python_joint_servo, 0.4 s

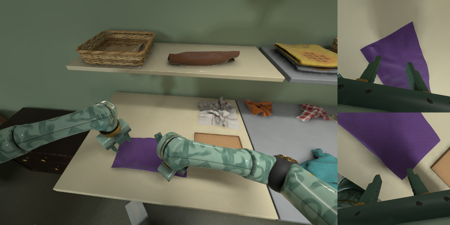R joints 54 11 -80 113 90 -133 84, 338 9 897, 18 0 -98, 81 -57 15, 55. L joints 55 53 -68 118 92 -105 -32, 411 237 903, 11 -2 -99, 82 -57 10, 55. Torso joints 368. Base. Head 6 46. Camera 136 8 1406, 69 7 -72, 10 -99 0
right.servo_j([0.942, 0.199, -1.396, 1.978, 1.571, -2.324, 1.464])
right.gripper.move(0.055)
left.servo_j([0.958, 0.928, -1.183, 2.053, 1.609, -1.827, -0.560])
left.gripper.move(0.055)
torso.move(0.368)
base.move(0.000, 0.000, 0.000)
head.move(0.101, 0.800)

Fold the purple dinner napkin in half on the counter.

right.servo_j([0.939, 0.110, -1.397, 1.894, 1.565, -2.329, 1.741])
left.servo_j([1.023, 0.797, -1.202, 1.914, 1.679, -1.901, -0.820])
left.gripper.move(0.059)
base.move(0.000, 0.000, -0.001)
